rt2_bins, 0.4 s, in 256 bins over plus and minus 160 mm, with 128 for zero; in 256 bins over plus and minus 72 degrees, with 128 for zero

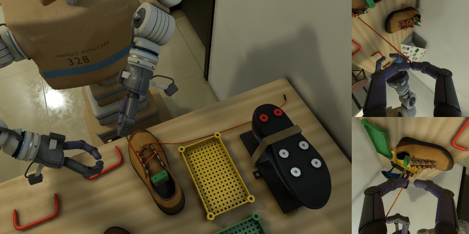R 536 -78 218, 28 67 -69, -89 -8 -44, 13, tips 0 -15 130, 0 14 131. L 548 -9 321, 59 -63 -50, 68 6 73, 0, tips 0 8 131, 0 -8 131. Base. Camera 802 30 794, -45 15 -88, 42 91 -5

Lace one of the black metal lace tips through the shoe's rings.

0 129 128 129 128 128 128 229 128 128 128 128 128 128 132 153 187 125 113 123 255 128 128 128 128 128 128 128 128 128
